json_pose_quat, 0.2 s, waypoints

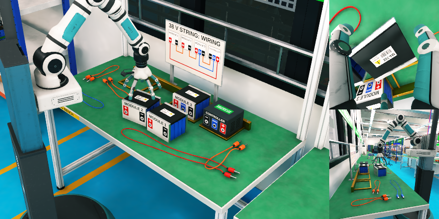R 535 77 163, 0 0 -100, 87 50 0, 158, tips 0 -100 140, 95 -31 141, 59 81 141, -59 81 141, -95 -31 141. Base. Camera -284 -1837 1394, 37 75 -54, 90 -44 1
{"arm": {"position": [0.535, 0.077, 0.163], "rotation": [0.000, -0.502, -0.865, -0.001], "gripper": 0.158, "thumb": [0.000, -0.100, 0.140], "index": [0.095, -0.031, 0.141], "middle": [0.059, 0.081, 0.141], "ring": [-0.059, 0.081, 0.141], "little": [-0.095, -0.031, 0.141]}, "base": [0.000, 0.000, 0.000]}

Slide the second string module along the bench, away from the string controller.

{"arm": {"position": [0.537, 0.079, 0.136], "rotation": [-0.003, -0.505, -0.863, -0.001], "thumb": [0.000, -0.100, 0.141]}}
